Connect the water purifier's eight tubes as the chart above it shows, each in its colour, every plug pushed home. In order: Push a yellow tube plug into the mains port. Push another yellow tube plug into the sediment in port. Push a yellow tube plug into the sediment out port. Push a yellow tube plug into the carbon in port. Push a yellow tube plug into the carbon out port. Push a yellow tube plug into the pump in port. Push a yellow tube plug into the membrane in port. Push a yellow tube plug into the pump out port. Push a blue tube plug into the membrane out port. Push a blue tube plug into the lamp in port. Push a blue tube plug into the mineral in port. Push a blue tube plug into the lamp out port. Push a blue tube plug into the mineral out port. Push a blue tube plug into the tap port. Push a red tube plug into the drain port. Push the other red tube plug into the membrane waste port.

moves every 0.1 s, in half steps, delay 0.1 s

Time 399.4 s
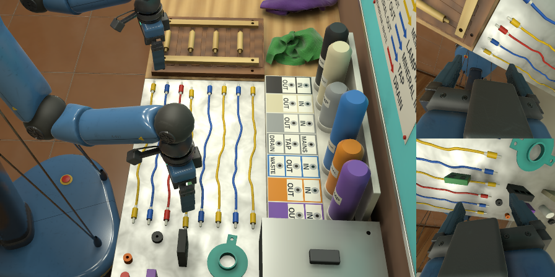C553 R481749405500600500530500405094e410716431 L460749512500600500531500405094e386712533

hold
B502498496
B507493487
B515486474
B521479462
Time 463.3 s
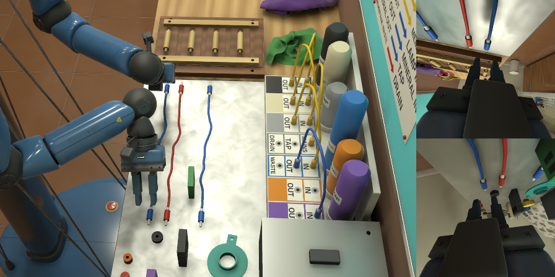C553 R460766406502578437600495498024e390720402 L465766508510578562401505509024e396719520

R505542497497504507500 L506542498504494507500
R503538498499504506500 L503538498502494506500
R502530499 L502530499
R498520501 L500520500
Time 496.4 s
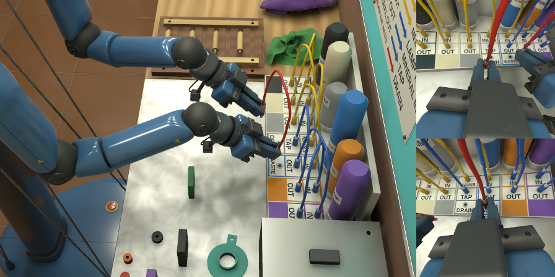C553 R537756435576565509511500401012e415729411 L529748462574564480474500404012e416730508

R513522498503500479500
R506520498503500479500
R500518500500500486500
R500516500
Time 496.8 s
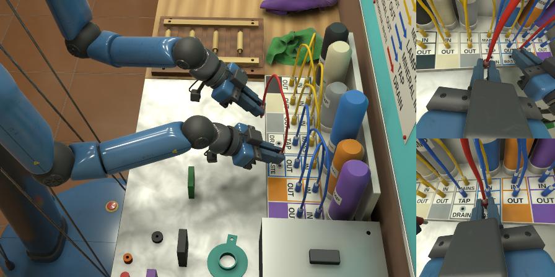C553 R540760435584553510512500401012e412730410 L529749462574564480474500404012e416730508

R500514500
R500512500
R498514501501500502500
R497518499501500504500
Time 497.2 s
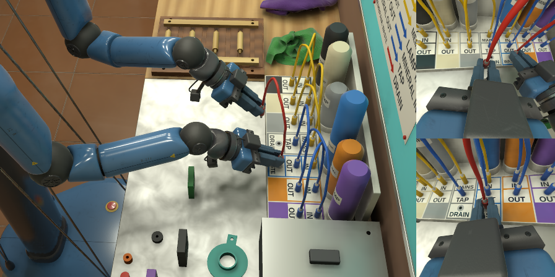C553 R540763435586550510512499401012e412730410 L529749462574564480474500404012e416730508

hold
R496514498
hold
hold
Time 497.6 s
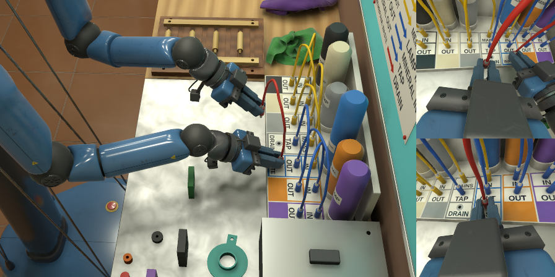C553 R540765435586551510512500401012e412730410 L529748462574564480474500404012e416730508

R494518499499500506500
R494528499498500508500
R493536497498500511500
R491546497
